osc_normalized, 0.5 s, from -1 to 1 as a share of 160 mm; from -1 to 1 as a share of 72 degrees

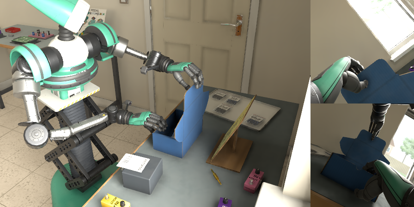R 540 65 851, 66 33 -67, 68 13 73, 51, tips 15 14 124, 21 81 125, 4 80 125, -12 81 122, -27 84 109. L 678 115 1074, 71 -1 -70, -70 1 -71, 21, tips 15 -29 125, 21 -65 125, 4 -65 125, -12 -65 122, -28 -66 110. Base. Camera 1227 -772 1598, -56 66 -49, 78 63 -4

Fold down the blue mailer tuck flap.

[0.003, 0.002, 0.000, 0.000, 0.000, 0.000, -0.07, 0.000, 0.000, 0.000, 0.000, 0.000, 0.000, 0.000, 0.000, 0.000, 0.000, 0.000, 0.000, -0.006, -0.006, -0.001, -0.053, -0.009, -0.011, -0.001, -0.011, 0.000, 0.88, 0.000, -0.021, 0.001, 0.000, 0.021, 0.001, 0.000, 0.047, 0.001, 0.000, 0.047, 0.000, -0.005, 0.039, -0.002, 0.000, 0.000, 0.000]
